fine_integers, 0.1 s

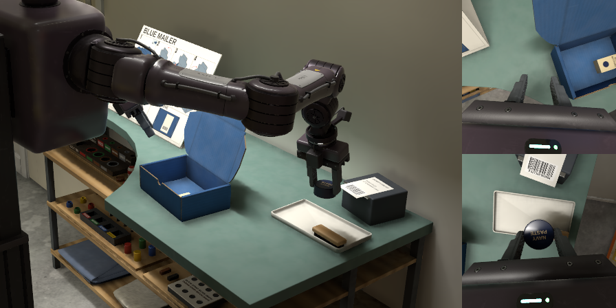R 550 -366 131, 24 4 -97, 16 -99 0, 52. L 449 167 132, 42 -27 -87, -54 -84 0, 40. Base. Camera -722 -1370 901, 64 66 -40, 73 -69 3
54961,-36551,13133,-30902,-2452,-3751,5186,44915,16694,13243,27852,-8167,7449,4036,0,0,0

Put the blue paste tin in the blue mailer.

49659,-33550,13159,-30755,-2671,-3094,4710,44909,16669,13288,27849,-8161,7447,4036,24,-4,-1
